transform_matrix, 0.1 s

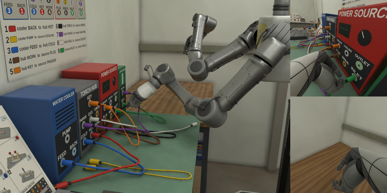R 504 -442 293, 37 21 -91, 43 -90 -3, 18, tips 15 27 134, 16 75 136, 7 47 80, -11 43 71. L 712 143 97, 62 -13 -78, -17 -99 3, 0, tips 17 -40 132, 18 -62 133, 7 -47 79, -11 -44 70. Base. Camera 330 1410 507, 22 -94 -27, -97 -23 0
right matrix: 0.822 0.435 0.368 0.504 0.383 -0.900 0.209 -0.442 0.422 -0.031 -0.906 0.293; gripper: 0.018; thumb: 0.015 0.027 0.134; index: 0.016 0.075 0.136; middle: 0.007 0.047 0.080; ring: -0.011 0.043 0.071
left matrix: 0.769 -0.169 0.617 0.712 -0.113 -0.985 -0.129 0.143 0.630 0.029 -0.776 0.097; gripper: 0.000; thumb: 0.017 -0.040 0.132; index: 0.018 -0.062 0.133; middle: 0.007 -0.047 0.079; ring: -0.011 -0.044 0.070
base: 0.000 0.000 0.000

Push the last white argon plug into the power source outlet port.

right matrix: 0.822 0.435 0.368 0.504 0.383 -0.900 0.208 -0.442 0.422 -0.030 -0.906 0.293; index: 0.016 0.076 0.136
left matrix: 0.739 -0.330 0.587 0.690 -0.239 -0.943 -0.230 0.144 0.630 0.030 -0.776 0.097; thumb: 0.016 -0.038 0.133; index: 0.017 -0.064 0.134; ring: -0.011 -0.043 0.070
